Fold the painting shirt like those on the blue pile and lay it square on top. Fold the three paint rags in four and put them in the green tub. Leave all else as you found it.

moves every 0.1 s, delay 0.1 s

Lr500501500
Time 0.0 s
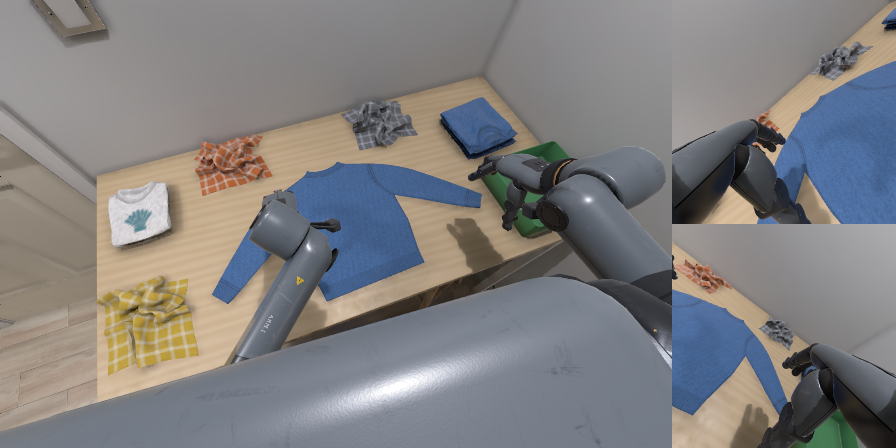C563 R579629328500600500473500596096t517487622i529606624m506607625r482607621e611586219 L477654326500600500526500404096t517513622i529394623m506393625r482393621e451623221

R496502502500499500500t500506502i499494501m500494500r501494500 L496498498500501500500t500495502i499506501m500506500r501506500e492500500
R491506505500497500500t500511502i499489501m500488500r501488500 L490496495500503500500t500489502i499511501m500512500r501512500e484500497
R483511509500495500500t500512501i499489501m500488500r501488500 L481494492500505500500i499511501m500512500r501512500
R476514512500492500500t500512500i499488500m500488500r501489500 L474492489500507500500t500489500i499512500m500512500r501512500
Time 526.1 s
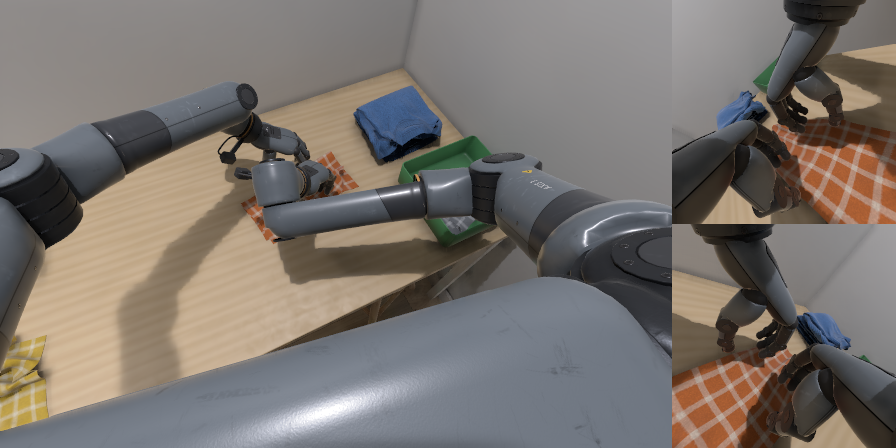C563 R486656346499600500550501587040t517519624i526575625m506575625r485575621e563595311 L472656366501600501402501482038t517480623i526426625m506426625r485426621e419570290

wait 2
R500504500 L501504500
R500508501 L501508500
R500511501 L502510499
R500511501 L502510500501500500500
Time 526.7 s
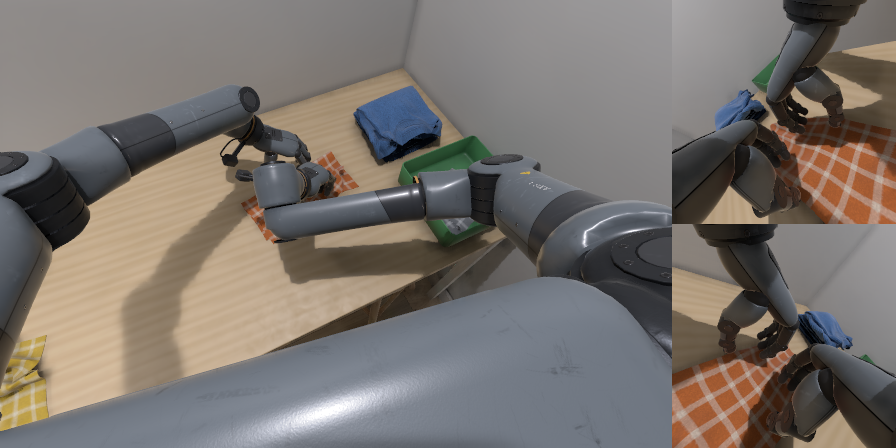C563 R486659346499600499550501587040t517519624i526575625m506575625r485575621e562596310 L473658366501600501402501482038t517480623i526426625m506426625r485426621e420572290

R500510501 L503510499
R500509501500499499500 L503509499
L501506499
R500501500500500500500 L500502500e503498502
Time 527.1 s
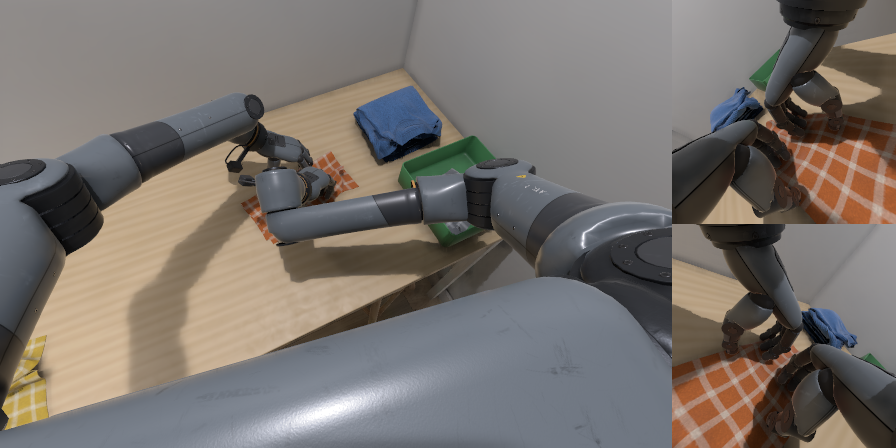C563 R486663347500600499549501587040t517519624i526575625m506575625r485575621e561597309 L474662366501600501402502482038t517480623i526426625m506426625r485426621e422575290

R500500500
hold
hold
hold
R500501500 L500501500
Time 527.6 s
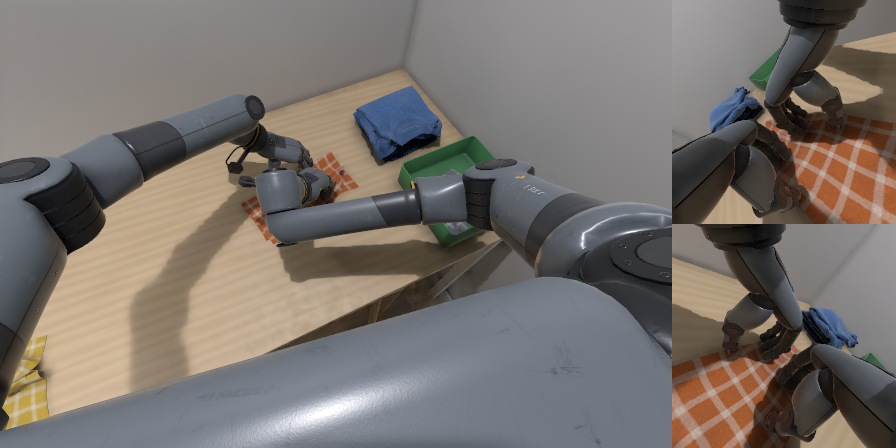C563 R486663347499600499549501587040t517519624i526575625m506575625r485575621e561597309 L474663366501600501402502482038t517480623i526426625m506426625r485426621e423574290

R500503500 L500502500
R500504499 L500503500
R500503499 L500502500
R500502500
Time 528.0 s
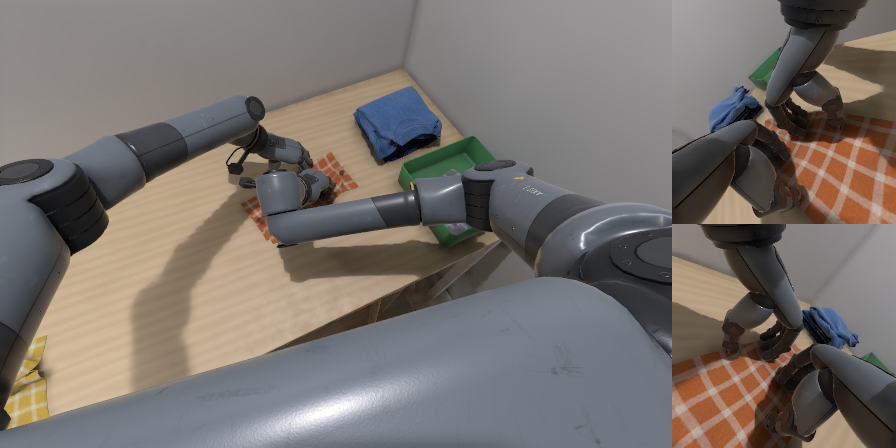C563 R486664347499600499550501587040t517519623i526575625m506575625r485575621e561597309 L474664366501600501402502482038t517480623i526426625m506426625r485426621e423575290

L500500500
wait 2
L500501500
R500503500 L500502500
L500502500
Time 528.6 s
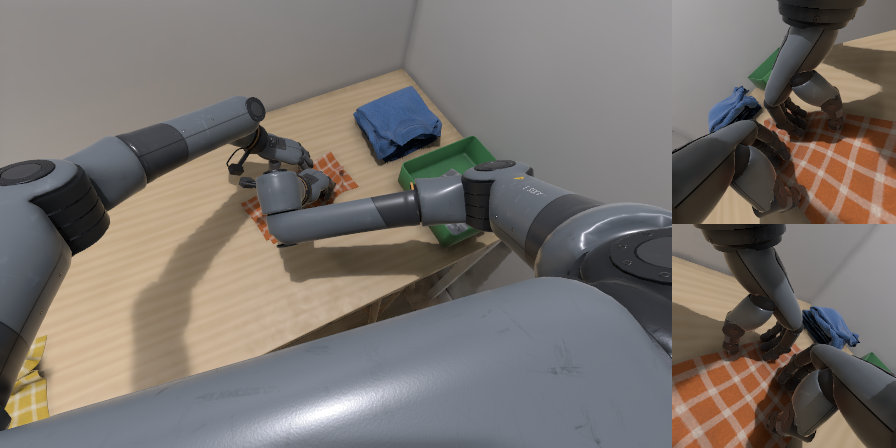C563 R485664347499600499550501587040t516519623i526575625m506575624r485575621e561597309 L474664366501600501402502482038t517480623i526426625m506426624r485426621e424575291

R501503499 L500503500
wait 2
Rt500499500
Lm500499500
Rt500498501
R500504500
hold
L499503501
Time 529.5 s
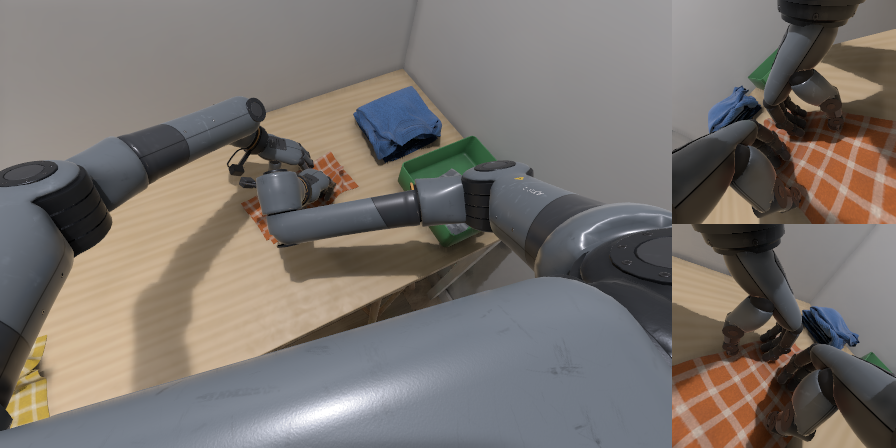C563 R485664347499600499550501587039t516519624i526575625m506575624r485575621e561597309 L474664366501600502402502482038t517481623i526426625m506426624r485426621e424575291

Rt501498500 L499504501m500500501
Lt500500501i500499500
hold
Rt501497500
hold
Lt499500500
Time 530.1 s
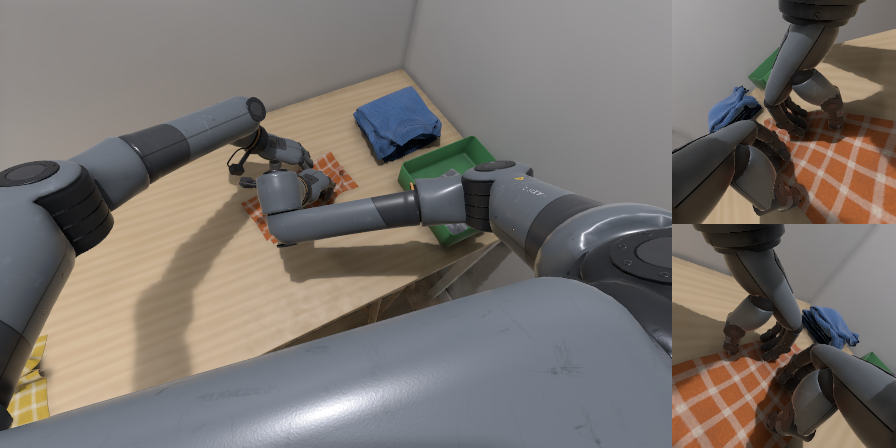C563 R485664347499600499549501587040t517519623i526575625m506575624r485575621e561597310 L474664367501600502402501482038t517480624i526426625m506426625r485426621e424575291

L499504500m500499500
R500504500499500500500
L499503500
hold
Lt499501499
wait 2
L500503500t500501500
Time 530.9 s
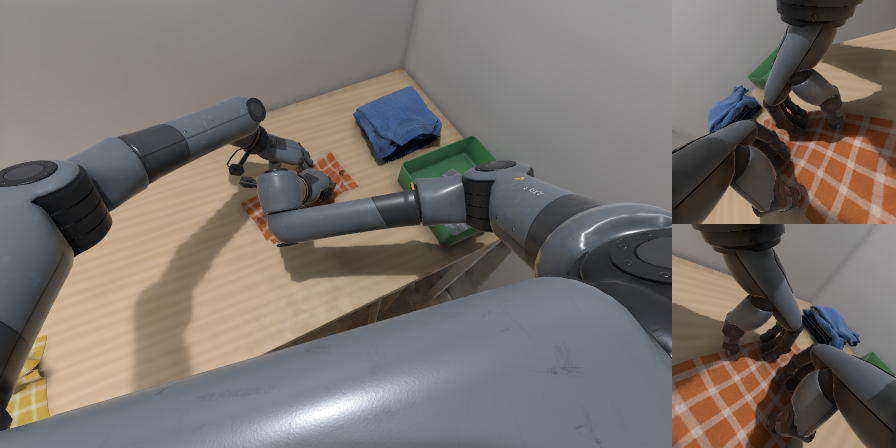C563 R485664347499600499549502587040t517518623i526575625m506575624r485575621e561597309 L474664366502600502402502482038t516481623i526426625m506426625r485426621e424575291

Rm500501501
Rt500498501i500499500 Li500500501
L499503500500501499500
L499504500500501498500
hold
Lt500500501
